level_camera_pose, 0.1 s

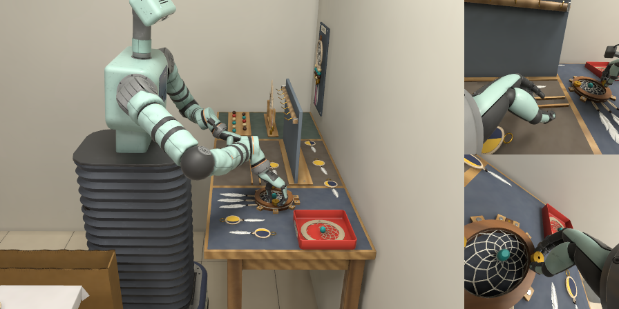R 146 763 1265, 0 100 1, 85 0 -53, 17, tips 13 24 104, 20 53 105, 6 54 105. L 29 719 1524, 18 67 -72, -97 0 -24, 20, tips 13 -17 105, 13 -62 105, 5 -36 62. Base. Camera 798, 0 42 91, 100 0 0
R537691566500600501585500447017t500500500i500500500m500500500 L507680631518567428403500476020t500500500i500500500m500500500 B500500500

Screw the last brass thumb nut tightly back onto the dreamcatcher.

R537691566500600500562500422002t502516495i498492498m500493497
